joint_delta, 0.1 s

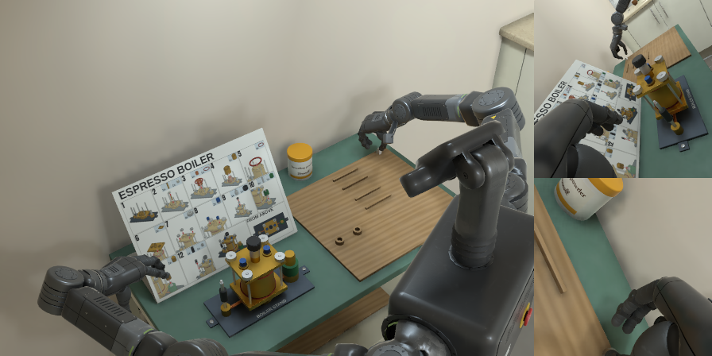R joints 82 74 -110 59 108 -24 -29, 488 -664 57, 1 -25 -97, 100 6 0, 25, tips 15 27 124, 24 66 125, 6 67 126, -10 40 66, -22 39 60. L joints 78 22 -45 31 104 -98 -88, 596 193 208, -3 -28 -96, 10 95 -28, 96, tips 15 12 123, 21 -106 124, 4 -106 125, -13 -107 122, -28 -104 102. Torso joints 291. Base. Camera -147 727 1281, 45 -60 -66, -83 -56 -6

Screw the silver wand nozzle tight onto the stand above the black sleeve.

R439478558415612485367501t500500500i500500500m500500500r500500500l500500500 L500501500501500500500500
